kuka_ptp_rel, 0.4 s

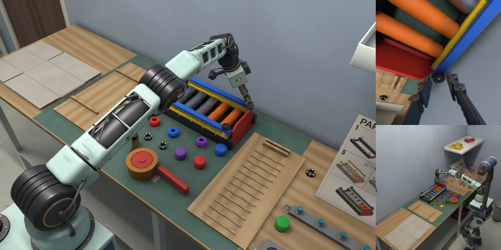R joints 6 70 24 36 -47 61 61, 817 -74 118, 33 -32 -89, 69 72 0, 35. Torso joints 370. Base. Camera -100 -461 924, 57 42 -70, 61 -79 2

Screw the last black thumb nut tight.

PTP_REL {A1 6.02, A2 -5.13, A3 3.64, A4 12.00, A5 0.14, A6 -9.52, A7 -12.30}
